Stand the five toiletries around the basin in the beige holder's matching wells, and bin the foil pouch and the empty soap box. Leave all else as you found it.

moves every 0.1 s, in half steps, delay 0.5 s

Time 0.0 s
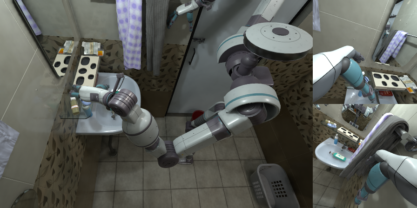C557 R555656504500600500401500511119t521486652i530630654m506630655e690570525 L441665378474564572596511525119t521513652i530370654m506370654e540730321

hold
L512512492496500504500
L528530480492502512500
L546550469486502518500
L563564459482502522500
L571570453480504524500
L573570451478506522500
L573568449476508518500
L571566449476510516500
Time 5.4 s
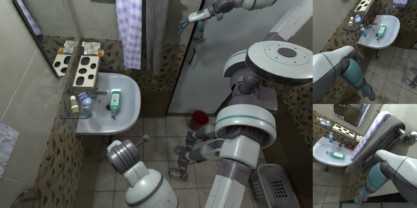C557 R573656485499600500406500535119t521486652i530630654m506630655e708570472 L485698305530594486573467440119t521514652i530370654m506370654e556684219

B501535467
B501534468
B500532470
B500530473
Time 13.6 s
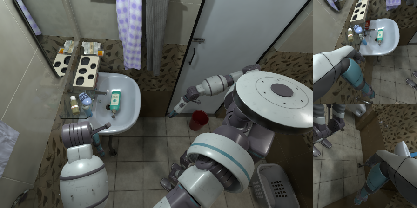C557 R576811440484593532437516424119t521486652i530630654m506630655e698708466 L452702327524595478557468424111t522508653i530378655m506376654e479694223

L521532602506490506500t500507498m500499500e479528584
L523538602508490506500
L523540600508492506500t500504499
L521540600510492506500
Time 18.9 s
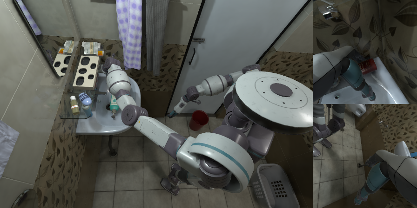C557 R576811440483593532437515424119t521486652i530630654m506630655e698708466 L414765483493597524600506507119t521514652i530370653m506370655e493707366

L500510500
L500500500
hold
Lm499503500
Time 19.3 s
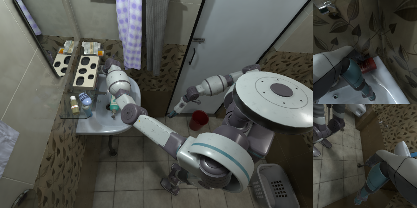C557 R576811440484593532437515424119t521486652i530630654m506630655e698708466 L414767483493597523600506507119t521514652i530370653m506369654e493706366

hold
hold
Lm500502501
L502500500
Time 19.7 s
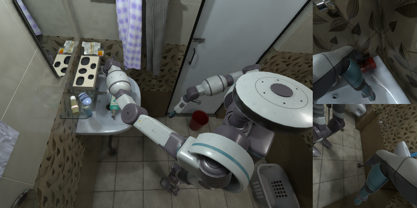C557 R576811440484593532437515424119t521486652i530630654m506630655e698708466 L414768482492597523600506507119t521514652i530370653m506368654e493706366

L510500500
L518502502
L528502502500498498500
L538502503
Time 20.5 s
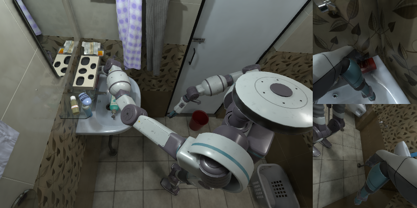C557 R576811440484593532437515424119t521486652i530630654m506630655e698708466 L417768483492597524600506507119t521514652i530370653m506369655e493708365

L470482470514502506500
L457494457520502508500m500499499
L457506455522502510500e465534422
L462504464520502510500m500499500
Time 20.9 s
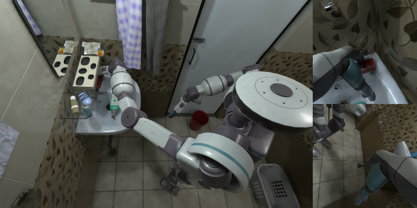C557 R576811440483593532437515424119t521486652i530630654m506630655e698708466 L425767483492597524599506508119t521514652i530370653m506370655e492713362

L478502478
hold
hold
L500502502500500500500
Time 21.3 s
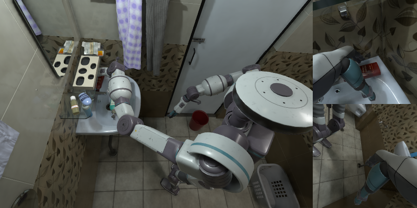C557 R576811440484593532437515424119t521486652i530630654m506630655e698708466 L419765477487593535599511508119t521514652i530370653m506371654e485719347

hold
hold
hold
hold
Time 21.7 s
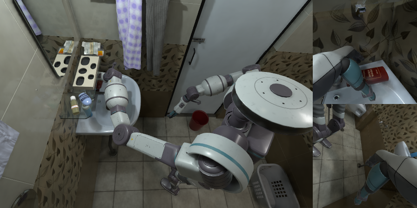C557 R576811440483593532437515424119t521486652i530630654m506630655e698708466 L415764473484590541599514508119t521514652i530370653m506370655e484721342

L500502500500502500500t500496501i500502501
L500500498500506500500t500491502i500508501m500504500
L498498496500510500500t500489501i500511501m500507500
L496500498500516500500t500488501i500512500m500510500
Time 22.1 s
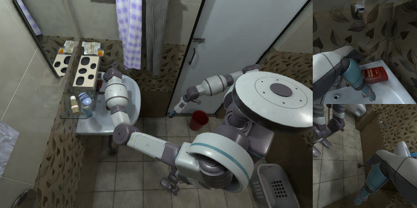C557 R576811440484593532437515424119t521486652i530630654m506630655e698708466 L414765473484590541599514508119t521514652i530370653m506370655e484721342

L496508502500518500500t500496500i500504500m500510500
L496524508502512500500t500496500i500504500m500505500
L496538516502506500500t500497500i500503500m500505500
L498542520i500502500m500501500
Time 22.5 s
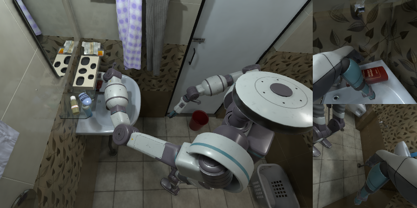C557 R576811440483593532437515424119t521486652i530630654m506630655e698708466 L415765473485590541599514505113t521508653i530377655m506372655e483721341

L496536520500500500500t500485501i500510501m500506500
L496528514t500499500i500501500m500502500
L498520510t500494500i500504500m500503500
L500510504t500507499i500495499m499500500
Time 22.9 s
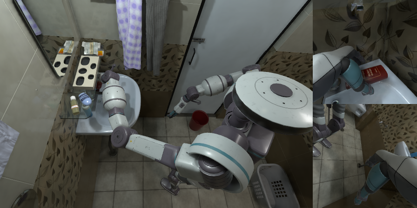C557 R576811440484593532437516424119t521486652i530630654m506630655e698708466 L414768474489590543599514495095t522500653i530385655m506382655e483722340

L500504502
hold
Li500499500
Lm501500500
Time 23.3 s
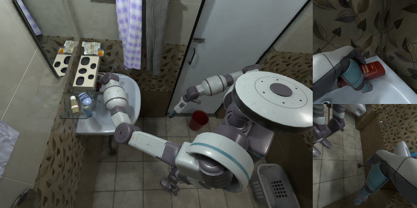C557 R576811440484593532437515424119t521486652i530630654m506630655e698708466 L413775478490590543599514494083t521492654i530390655m506387655e486722345

hold
L500498498
L498498498
hold
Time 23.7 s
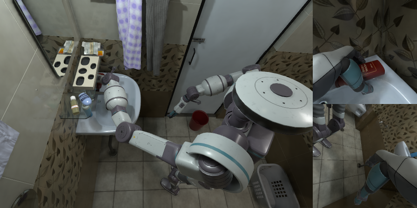C557 R576811440484593532437515424119t521486652i530630654m506630655e698708466 L413776479490590543599514494090t521497653i530387654m506387655e487722346

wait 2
Lt500496500i500504500m500503500
Lt500495500i500506500m500505500
Lt500495500i500506500m500505500
Lt500495500i500506500m500505500
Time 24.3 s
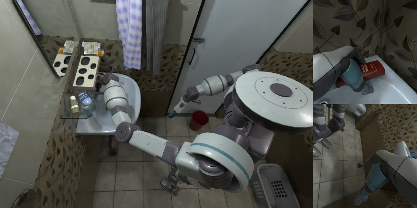C557 R576811440484593532437515424119t521486652i530630654m506630655e698708466 L413776478490590543599514494090t521497653i530387654m506387655e487722346

Lt500495500i500506500m500505500
Lt500495500i500505500m500505500
Lt500496500i500505500m500505500
Lt500496500i500505500m500505500
Lt500496500i500501500m500505500
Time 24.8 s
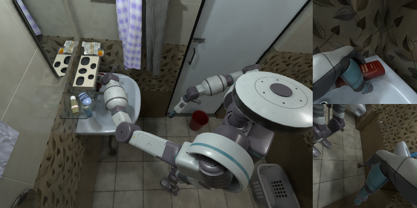C557 R576811440484593532437515424119t521486652i530630654m506630655e698708466 L413776478490590543599514494078t522492653i530394654m506393655e487722346

Lt500496500i500499500m500505500
Lt500496500m500505500
Lt500501500m500501500
Lt500488499i500509500m500504499
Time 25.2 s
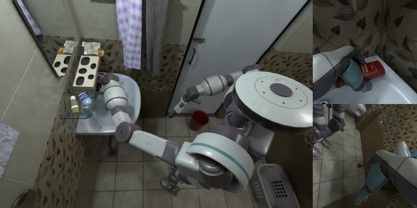C557 R576811440484593532437515424119t521486652i530630654m506630655e698708466 L413776478490590543599514494067t522487653i530400654m506399655e487722346

Lt501474496i500517498m500508498
Lt502464492i500523496m500512496
Lm500512497
Lt503464492i499524496m500514497
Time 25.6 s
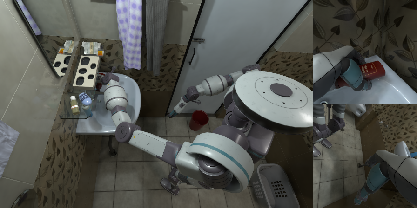C557 R576811440484593532437515424119t521486652i530630654m506630655e698708466 L413776478490590543599514494063t522484653i530399654m506403655e487722346

hold
hold
hold
L514474500500502502500e488494488
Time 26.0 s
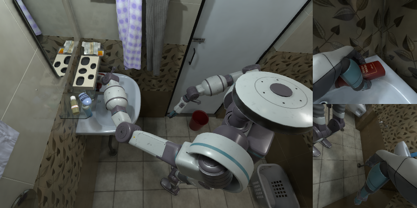C557 R576811440484593532437515424119t521486652i530630654m506630655e698708466 L413776478490590543599514494058t521481653i530402654m506404654e487722346

L526450500498506504500
L534444498498516512500
L540462497496526520500
L540474493494530524500
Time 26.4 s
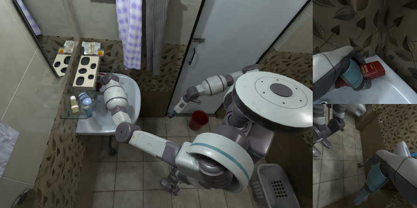C557 R576811440484593532437515424119t521486652i530630654m506630655e698708466 L413776478490590543599514494058t521482653i529403655m506404654e487722346

L538472495494530524500
L538472495494530522500e475492458
L540474491492530522500e473488458
L540468487492530524500e475486458
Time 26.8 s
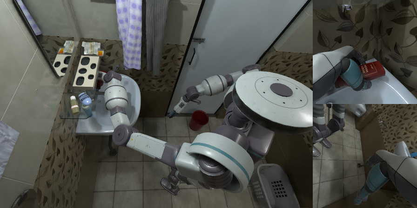C557 R576811440484593532437515424119t521486652i530630654m506630655e698708466 L420767478486590542596523483058t521482653i529403655m506404654e483722338

L542466485490528524500e475484460
L544464483488528524500e473478462
L546464479486526524500e473474462
L546454473486524524500e471466462
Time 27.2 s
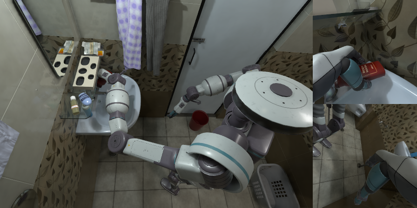C557 R576811440484593532437515424119t521486652i530630654m506630655e698708466 L428761476479589541584538461058t521482653i529403655m506404654e478721329

L550448469484524524500e468460464
L555448461480520524500e468456468
L555440453476516526500e470450474
L557432447474510526500e472444480
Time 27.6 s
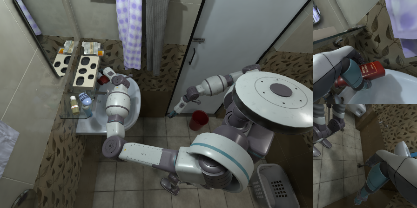C557 R576811440483593532437515424119t521486652i530630654m506630655e698708466 L437754472470588538566548442058t521482653i529403655m506404654e472717320

L557428443472506524500e474440488
L549426439470502524500e476438494
L537420438470502526500e476434496
L521420438472504526500e476430490
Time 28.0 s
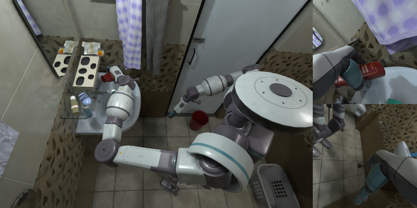C557 R576811440483593532437515424119t521486652i530630654m506630655e698708466 L448742464458586530547549426058t521482653i529403655m506404654e466708313

L505420440472506526500e476428484
L487418444472508526500e478424476
L475418448474512526500e480424466
L463420450476514526500e483426454
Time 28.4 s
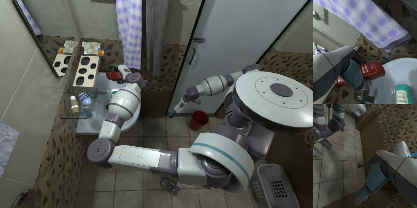C557 R576811440483593532437515424119t521486652i530630654m506630655e698708466 L458726450443581515535540415058t521482653i529403655m506404654e461696310

L453422453476516526500e485430448
L441420455478516526500e489432440
L435424457480518524500e493436434
L429426461480520524500e497442430
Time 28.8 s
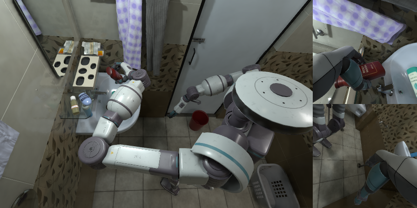C557 R576811440483593532437515424119t521486652i530630654m506630655e698708466 L456709437428570505521528407058t521482653i529403655m506404654e456680304

L422434463482520522500e501450432
L412448469484518518500
L406472477488514514500
L406500489494508508500
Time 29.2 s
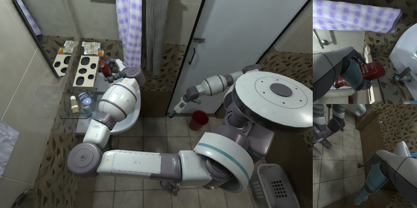C557 R576811440483593532437515424119t521486652i530630654m506630655e698708466 L444691427417555504505514401058t521482653i529403655m506404654e454666291

L416522499
L434528503e500508496
L454520503500500502500
L478508502
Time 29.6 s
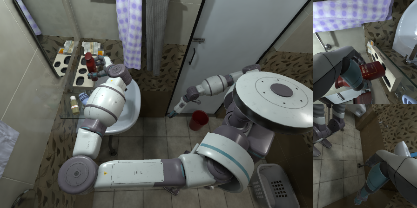C557 R576811440483593532437515424119t521486652i530630654m506630655e698708466 L425680421410543509490501400058t521482653i529403655m506404654e454658278

hold
L502498500
hold
Lt503467493i500521496m500512498
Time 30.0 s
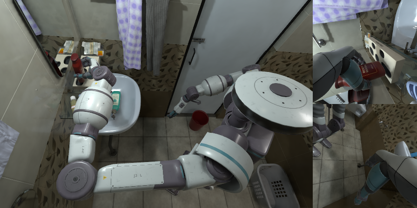C557 R575811440484593532437515424119t521486652i530630654m506630655e698708466 L410685421410542510489500401058t521482653i529403655m506404654e454659276

L496502498500500498500t502473495i500517497m500509498
L494504496500500496500t501477497i500515498
L494504496498500496500t501480497i500513498m500507498
L494506496498500496500t501482498i500511499m500506499
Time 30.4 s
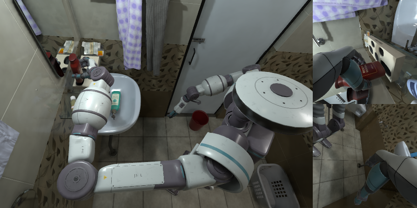C557 R576811440483593532437515424119t521486652i530630654m506630655e698708466 L409685421410542510489500401058t521482653i529403655m506404654e454660276

L496508498t500483498i500510499
L498510500t500484498i500509499m501505499
L500508500t500485498
L500508500i500509499
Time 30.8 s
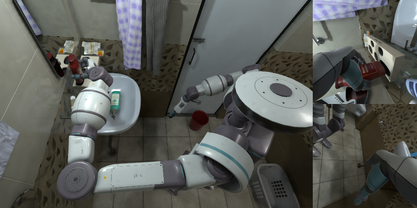C557 R576811440484593532437515424119t521486652i530630654m506630655e698708466 L408686420411544510489500401058t522483653i529403655m506405654e454660276

L500510500t500486498m500505499
L502512500i500508499
L502510500
L500510500
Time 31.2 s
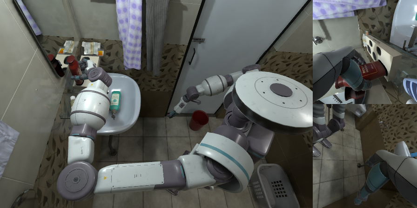C557 R576811440484593532437515424119t521486652i530630654m506630655e698708466 L407688420411545510489499401059t522483653i530403655m506404655e454660276

L500508500t500487499
L500510500
L500508500
L500510500
